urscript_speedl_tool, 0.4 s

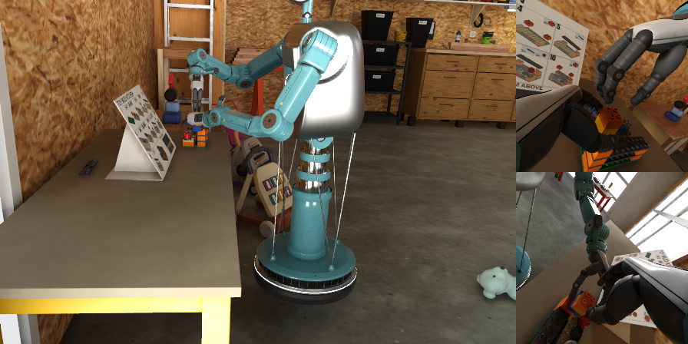R -238 328 1870, 0 100 0, 3 0 -100, 46, tips 15 16 124, 21 77 125, 4 77 125. L -239 393 1864, -4 42 91, 100 0 4, 45, tips 16 -17 124, 21 -77 125, 5 -77 125. Base. Camera 1223, 1 31 95, 100 -5 0

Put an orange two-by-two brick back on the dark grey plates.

speedl(in_tool([0.000, 0.000, 0.000, 0.00, 0.00, 0.00]), a=5) # right
rq_move(132) # right
set_thumb([0.000, 0.000, 0.000]) # right
set_index([0.000, 0.000, 0.000]) # right
set_middle([0.000, 0.000, 0.000]) # right
speedl(in_tool([-0.004, 0.000, 0.002, 0.00, 0.00, 0.00]), a=5) # left
rq_move(134) # left
set_thumb([0.000, 0.000, 0.000]) # left
set_index([0.000, 0.000, 0.000]) # left
set_middle([0.000, 0.000, 0.000]) # left
set_base([0.000, 0.000, 0.000])
